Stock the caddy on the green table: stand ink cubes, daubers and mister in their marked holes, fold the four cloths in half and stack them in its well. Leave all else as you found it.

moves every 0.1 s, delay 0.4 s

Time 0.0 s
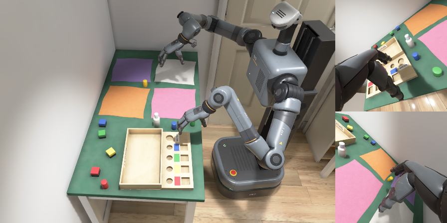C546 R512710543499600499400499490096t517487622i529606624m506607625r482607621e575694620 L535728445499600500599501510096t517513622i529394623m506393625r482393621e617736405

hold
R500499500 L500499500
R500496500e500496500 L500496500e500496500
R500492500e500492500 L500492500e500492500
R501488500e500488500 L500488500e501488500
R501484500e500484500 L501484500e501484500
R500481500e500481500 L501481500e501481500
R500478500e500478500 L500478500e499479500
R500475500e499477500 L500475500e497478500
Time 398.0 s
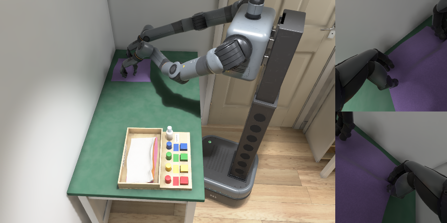C546 R450758624500600500400500503010t518540620i525567624m506565624r486563621e555679600 L448752577498600500600502497035t517479624i526428625m506428625r485427621e522694499

Rt500498501i500494499m500499500r500497500
Rt499496502i500496500
Rt499494503i500497500m500501501r500498500
Rt499493503i500498500
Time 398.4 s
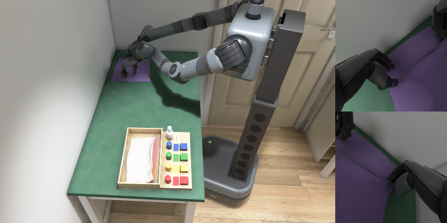C546 R450758624500600500400500503000t518546619i525562623m506560623r486561621e554679600 L448752577498600500600502497035t517479624i526428625m506428625r485427621e522694499

Rr500498500
Rt500496501m500500501
hold
R503505501t500497501r500501500
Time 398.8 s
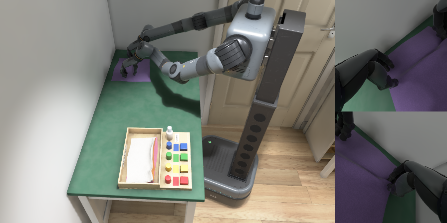C546 R451758624500600500400500503003t518542621i525562624m506560623r486558621e555679600 L448752577498600500600502497035t517479624i526428625m506428625r485427621e522694499

Rt499497501i500501500m500499500r500503500
R503504501500500499500t500502500i500497500r500500501
Rt501509497i500494498m500497499r500499500
Rt501513495i499491497m500496498r500498500
Rt501513495i499490497m500496499r500498500
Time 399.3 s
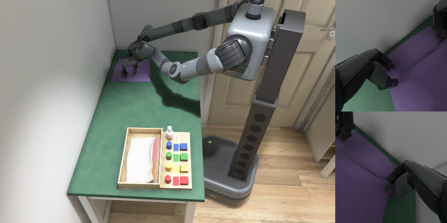C546 R451758624500600500400500503008t517537623i525562624m506560624r487557621e555679600 L448752577498600500600502497035t517479624i526428625m506428625r485427621e522694499

Rt502516493i499488496m500495498
Rt503520490i499485494m500493497
Rt503522489i499484494m500492497
Rt503522488i499483493
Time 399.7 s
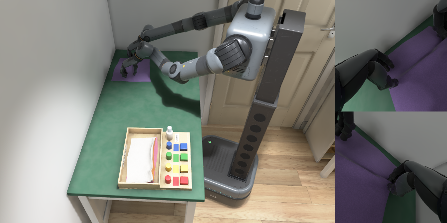C546 R451758625500600500400500503000t518544621i525561624m506558624r487557621e555679601 L448752577498600500600502497035t517479624i526428625m506428625r485427621e522694499

R503504501m500491496r500499500
Rt504522488i499482493
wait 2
R501500500r500499500
R502500500m500490496
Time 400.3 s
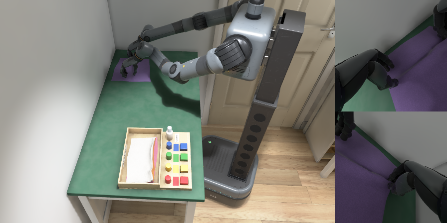C546 R451758624500600500400500503000t517546620i525560624m506558624r487555621e555679601 L448752577498600500600502497035t517479624i526428625m506428625r485427621e522694499

R502498501
R502495501t504523488
R501493500
R500494500
R499495499i499482493
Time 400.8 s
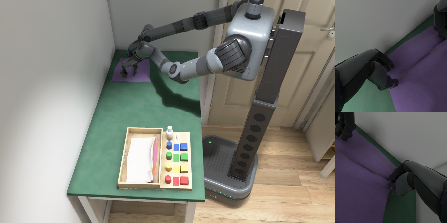C546 R451758624501600500400501503000t517546620i525559624m506558624r487554621e556679602 L448752577498600500600502497035t517479624i526428625m506428625r485427621e522694499

Rm500490496r500499500
R500498500
Rt504524487
Ri498481492
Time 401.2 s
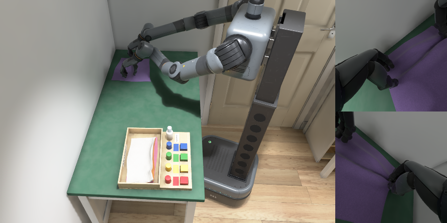C546 R452756625501600500400501503000t517547620i525559624m506558624r487554621e558679605 L448752577498600500600502497035t517479624i526428625m506428625r485427621e522694499

hold
Rm500490495 Lt500501500i500499500m500499500r500499500
hold
L501501500t500502500i500498500m500498500r500498500
L503502500i500499500
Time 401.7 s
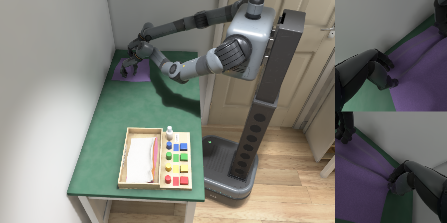C546 R451755625501600500400501503000t517546621i525558624m506557624r487553621e558679606 L448752577498600500600502497035t517479624i526427625m506427625r485427621e522694499

L503503500500499499500t500502500i500498500m500498500r500498500
L503503500t500502500
L504503501t500502500i500498500m500498500r500498500
L504504500t500502500
L502504500
L501504500
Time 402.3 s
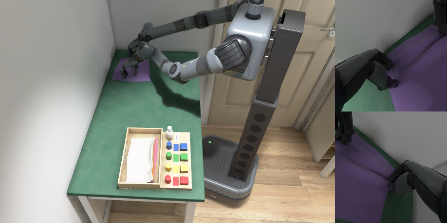C546 R451755625501600500400501503000t517546621i525558624m506557624r487553621e558679606 L449753577499600500600501498039t517481624i526425625m506425625r485425621e522694499

L500504500
L500504499
L500502500
L500501500
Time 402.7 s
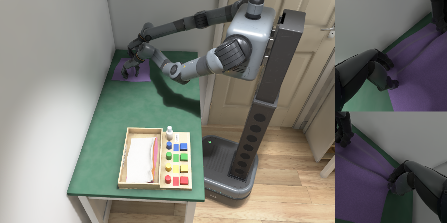C546 R451755625501600500400501503000t517546621i525558624m506557624r487553621e558679606 L450755577499600500600501498043t517483624i526424625m506423625r485423621e523695500

hold
hold
L500501500
L500503500
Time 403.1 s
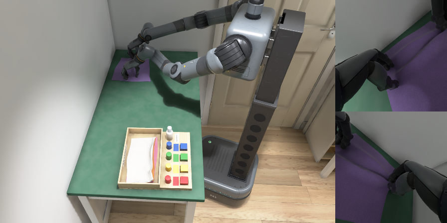C546 R451755625501600500400501503000t517546621i525558624m506557624r487553621e558679606 L450756577499600500600501498043t517483624i526424625m506423625r485423621e523695500

L500504500
L501505500
L501506500500500499500i500499500m500499500
hold
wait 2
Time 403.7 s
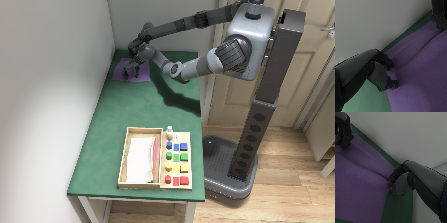C546 R452755624501600500400501503000t517546621i525558624m506557624r487553621e558679606 L450757577499600500600501498043t517483624i526424625m506424625r485423621e523694501

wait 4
Lt500497500i500501500r500505500
Lt501492499i500503500m500502500r501506500
R499501501 Lt501488498i500506499m500503499
Lt501487498
L501505500i499506500m500503500r500502500
Lt500499500i500505500
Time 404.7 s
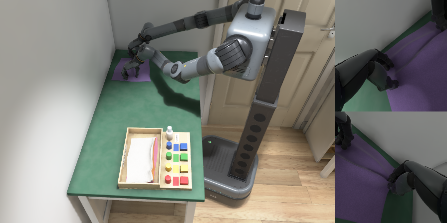C546 R452755624501600500400501503000t517546621i525558624m506557624r487553621e558679606 L450757577499600500600501498043t517483624i526424624m506424624r485424621e523694501

Lm500502501r500502500
L502506500t500502501m500502500r500503500
Lt500503501i500504500
Lt500503501i500503500m500501500
